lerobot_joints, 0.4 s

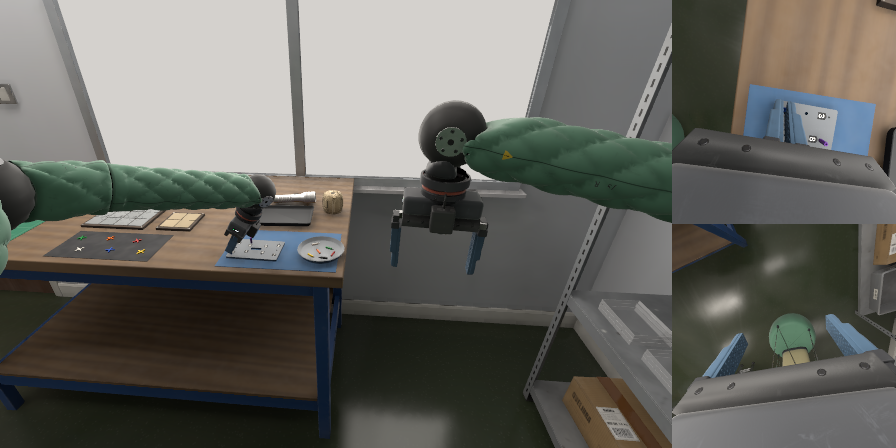R joints 96 36 -81 118 -81 99 -98, 640 -50 230, 0 0 -100, 0 -100 0, 110. L joints 100 44 -116 80 76 -90 129, 909 471 30, -2 50 -87, 100 4 0, 4. Torso joints 615. Camera 155 19 550, 86 17 -47, 19 -98 0
{"right_j1.pos": 95.6, "right_j2.pos": 36.4, "right_j3.pos": -81.1, "right_j4.pos": 117.6, "right_j5.pos": -80.7, "right_j6.pos": 98.7, "right_j7.pos": -97.8, "right_grip.pos": 100, "left_j1.pos": 99.6, "left_j2.pos": 43.9, "left_j3.pos": -116.1, "left_j4.pos": 80.0, "left_j5.pos": 75.9, "left_j6.pos": -90.1, "left_j7.pos": 129.1, "left_grip.pos": 4, "t1.pos": 615.5}

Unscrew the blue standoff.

{"right_j1.pos": 95.6, "right_j2.pos": 36.3, "right_j3.pos": -81.1, "right_j4.pos": 117.7, "right_j5.pos": -80.7, "right_j6.pos": 98.7, "right_j7.pos": -97.6, "right_grip.pos": 100, "left_j1.pos": 95.0, "left_j2.pos": 38.3, "left_j3.pos": -111.5, "left_j4.pos": 62.4, "left_j5.pos": 93.2, "left_j6.pos": -104.0, "left_j7.pos": 163.2, "left_grip.pos": 0, "t1.pos": 615.6}
